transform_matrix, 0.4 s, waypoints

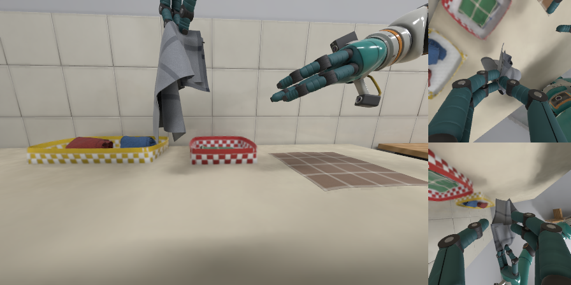R 455 -147 968, 12 91 -41, -98 18 12, 36, tips 0 -27 146, 12 27 146, -12 26 146. L 489 39 1086, 0 0 -100, -78 -62 0, 0, tips 0 7 144, 12 -8 146, -12 -7 145. Base. Head -3 12. Camera 185 -5 933, 98 -5 -21, -5 -100 0
right matrix: -0.177 -0.977 0.116 0.455 -0.384 0.177 0.906 -0.147 -0.906 0.116 -0.407 0.968; gripper: 0.036; thumb: 0.000 -0.027 0.146; index: 0.012 0.027 0.146; middle: -0.012 0.026 0.146
left matrix: 0.622 -0.783 0.003 0.489 -0.783 -0.622 0.000 0.039 0.002 -0.002 -1.000 1.086; gripper: 0.000; thumb: 0.000 0.007 0.144; index: 0.012 -0.008 0.146; middle: -0.012 -0.007 0.145
base: 0.000 0.000 0.000
head: -0.051 0.210

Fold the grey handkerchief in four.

right matrix: -0.121 -0.979 0.162 0.457 -0.281 0.190 0.941 -0.122 -0.952 0.069 -0.298 0.978; gripper: 0.035; thumb: 0.000 -0.026 0.145; index: 0.012 0.025 0.146
left matrix: 0.461 -0.888 0.003 0.480 -0.888 -0.461 0.000 0.034 0.002 -0.003 -1.000 1.086; gripper: 0.001; thumb: 0.000 -0.002 0.140; index: 0.012 0.000 0.143; middle: -0.012 -0.001 0.142
